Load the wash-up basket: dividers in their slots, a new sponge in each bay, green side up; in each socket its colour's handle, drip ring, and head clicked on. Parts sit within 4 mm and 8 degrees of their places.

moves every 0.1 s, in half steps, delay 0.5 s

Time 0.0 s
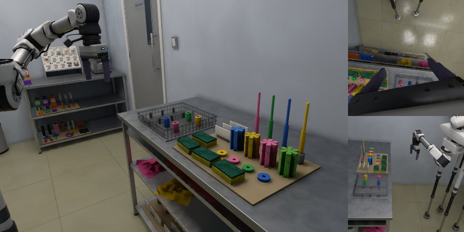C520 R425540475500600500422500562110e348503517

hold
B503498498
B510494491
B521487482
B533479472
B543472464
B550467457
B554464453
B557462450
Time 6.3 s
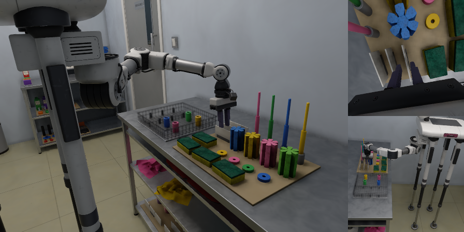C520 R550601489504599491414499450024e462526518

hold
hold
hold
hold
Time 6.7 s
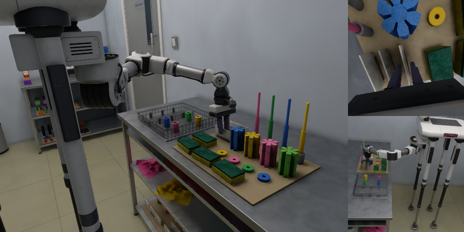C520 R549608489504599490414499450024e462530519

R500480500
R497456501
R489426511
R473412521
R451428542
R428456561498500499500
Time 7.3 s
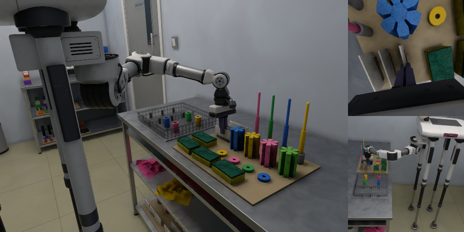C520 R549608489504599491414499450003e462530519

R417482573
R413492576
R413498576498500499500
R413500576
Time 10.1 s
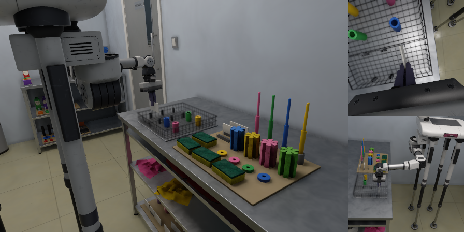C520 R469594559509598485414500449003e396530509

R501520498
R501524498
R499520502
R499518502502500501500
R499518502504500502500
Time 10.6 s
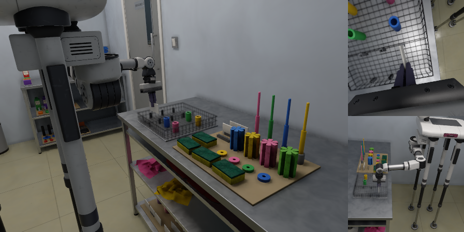C520 R469595559509598485414500449003e396530509

R501518498505500504500
R501516498505500504500
R501508498504500502500
hold
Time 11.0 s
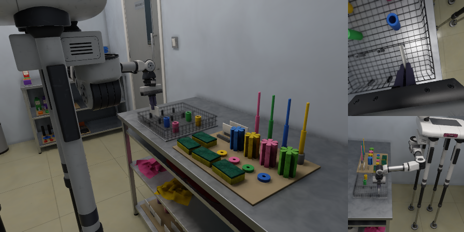C520 R469599559509599485414500449003e396532509

R500500500
hold
hold
R500510500502500501500
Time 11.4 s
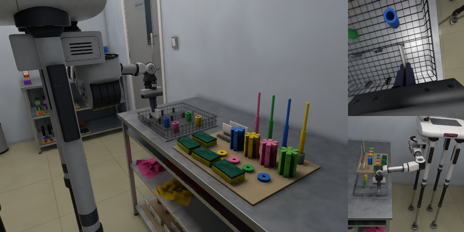C520 R469603559506599488414499449003e396533509

R501520498505500504500
R501526498
R500522500502500501521
R500514500
hold
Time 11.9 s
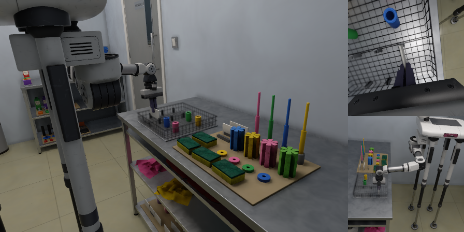C520 R469603559507599489414500449003e396533509

hold
hold
hold
hold
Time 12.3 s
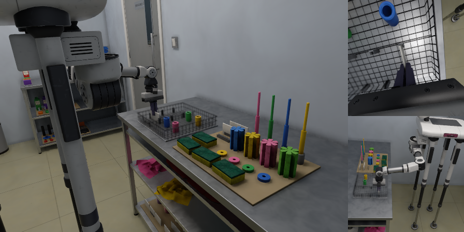C520 R469608559505599491414500449003e396534509

hold
R500478500
R503458497
R525444482
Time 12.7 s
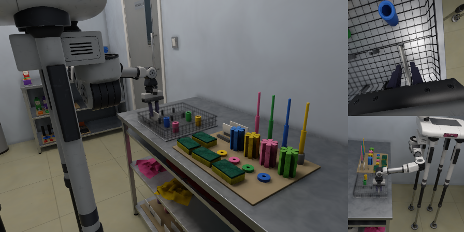C520 R469608558505599491414500449024e396535509

R553448464
R577464446
R590484436
R596498432
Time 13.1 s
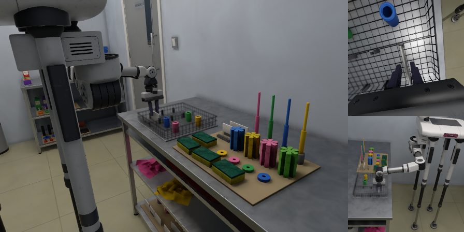C520 R469605559505599491414500449024e396534509

R596498432
R596498432
R596498432
R595500432
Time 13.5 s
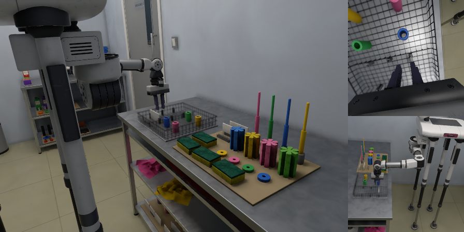C520 R480597551505599491414500449024e399528510

R595500432
R595498432
R596498432
R596498434
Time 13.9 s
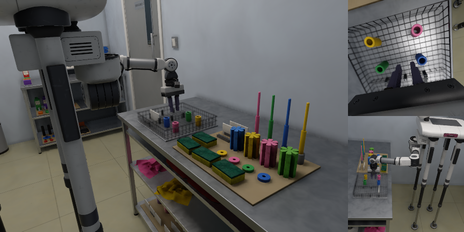C520 R499596537505599491414500449024e409527515

R596498434
R594498434500502500500
R595498432
R595498432
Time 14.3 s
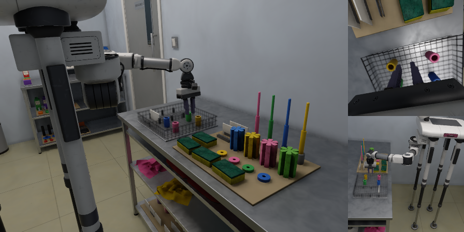C520 R516596525505599491414499449024e424526519

R594498434
R584500440
R569504451
R544514469
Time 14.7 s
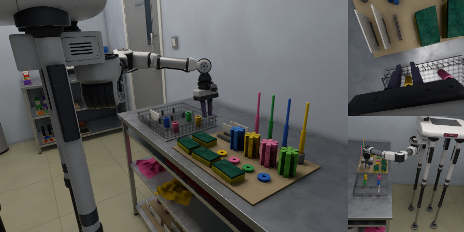C520 R537596511504599491414499450024e442526521

R523522486
R509518495
R503508499
hold
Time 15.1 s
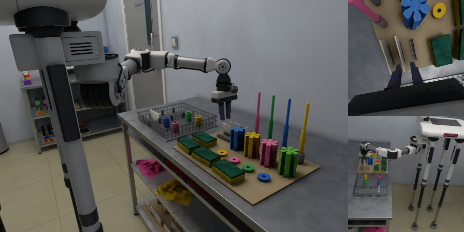C520 R553595499504600491414499450024e462526518

hold
hold
hold
hold
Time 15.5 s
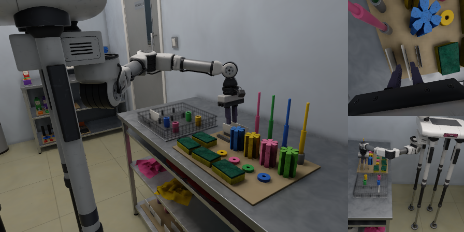C520 R559599495504600491414499450024e469528517

R500520500501500498500
R500540500
R499548502
R500540500498498499476
R500524500
R500512500500500500500
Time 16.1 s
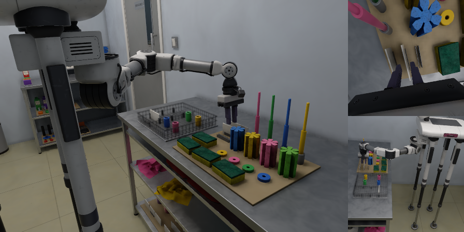C520 R559599495505599491414500450024e469528517

hold
hold
hold
hold
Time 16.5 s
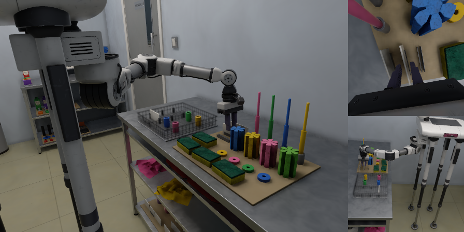C520 R559607495505599491414500449024e469532517

hold
R500478500
R497452503
R486422513
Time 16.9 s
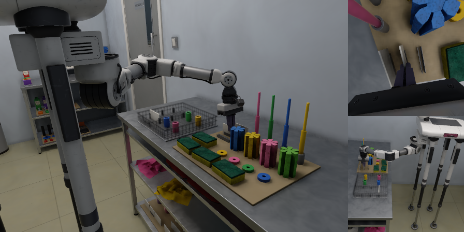C520 R559608495505599491414500449003e469533517

R470410529
R447428553498500499500
R427460573
R414488585
R414496585498500499500
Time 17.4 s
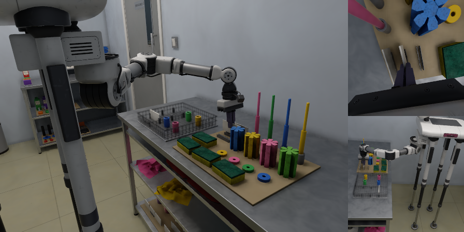C520 R559602495505599491414500449003e468531517

R414500585
R413498587498500499500
R412500589497500501500
R413498587
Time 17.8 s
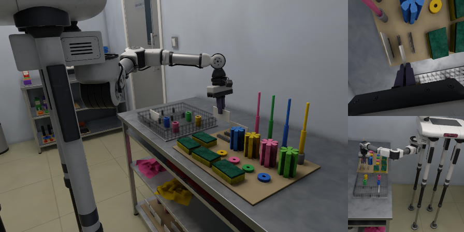C520 R548590507506599490414500449003e456524519

R413500587498500499500
R413498587
R413498587498500499500
R414498585498500499500
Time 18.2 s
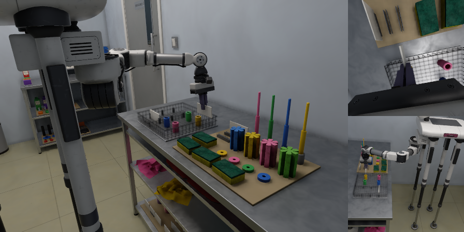C520 R530590524507599489414501449003e438525520

R414500585
R415498586498500499500
R424498576
R436500564
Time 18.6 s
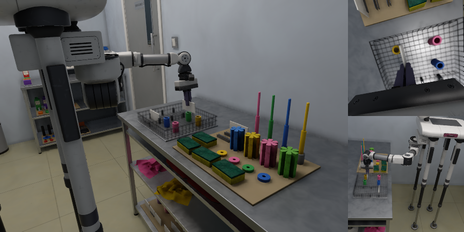C520 R513589541508599487414500449003e424527519

R454504546500500500500
R467508532
R481516520
R486522513
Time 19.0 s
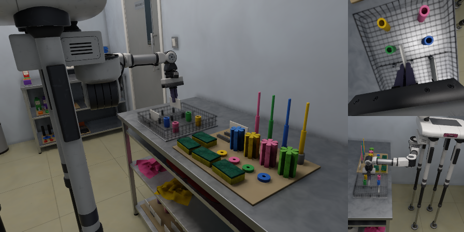C520 R496589558509599485414500449003e416529517

R492526509
R496526505
hold
R501506498
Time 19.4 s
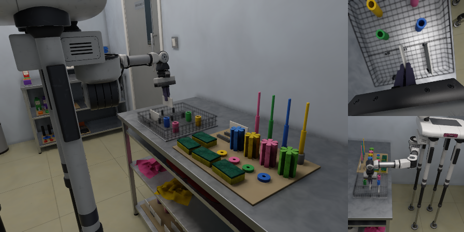C520 R487590567509598485414500449003e413530517

R500500500
hold
hold
hold
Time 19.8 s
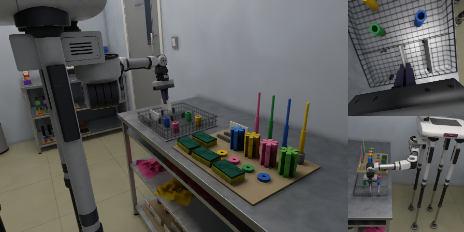C520 R485595568509598485414500449003e413533517

R500510500
R499520502499498502500
R498524504
R498520504
R497518503
R497516501504500502500
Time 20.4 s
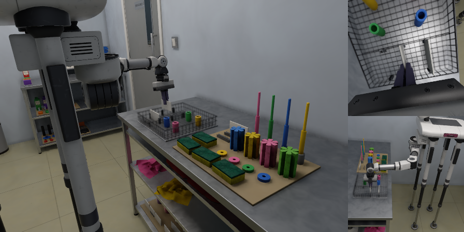C520 R485595568509598485414500449003e413533517

R500516500506500502500
R501514498506500502500
R501510498504500502500
R500504500
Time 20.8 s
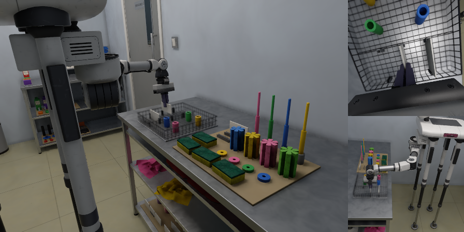C520 R485599569508598485414499449003e414535517

hold
hold
R501510498501500503500
R501520498505500504500
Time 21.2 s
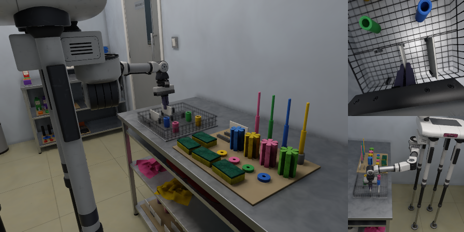C520 R485603568507599487414499449003e413536517

R501526498
R500520500502500501521
R500514500
hold
hold
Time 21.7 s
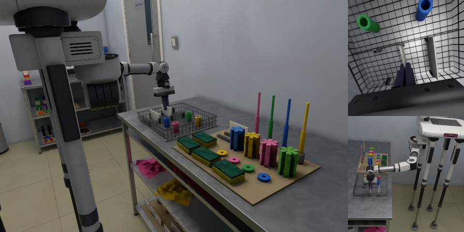C520 R485604568505599489414499449003e413536517

hold
hold
hold
hold
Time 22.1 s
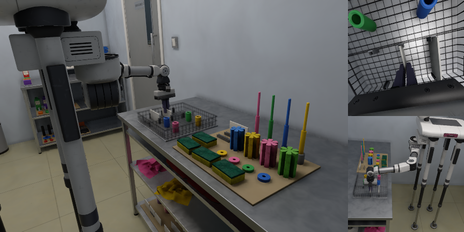C520 R485608568505599490414499449005e413537517

R500480500
R503460497
R523444482
R547446461
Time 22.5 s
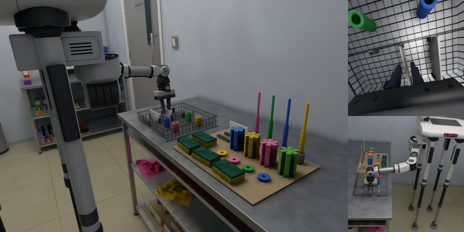C520 R485608568505599490414499449024e413538517

R572462444
R583484433
R590498427
R589498429
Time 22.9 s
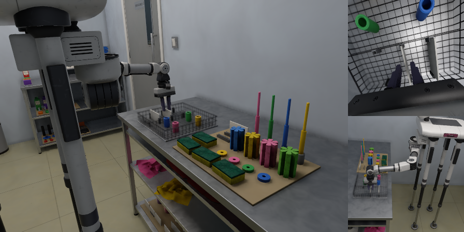C520 R485604568505599490414499449024e413536517

R589498429
R589498429
R588498427
R590498427
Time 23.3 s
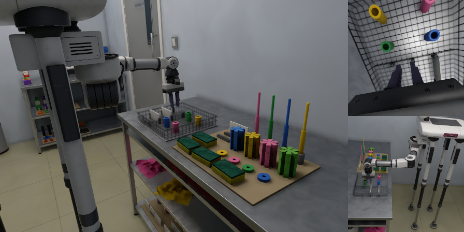C520 R500597556505599491414499449024e417531518

R590498427
R589498429
R587498429
R587498429
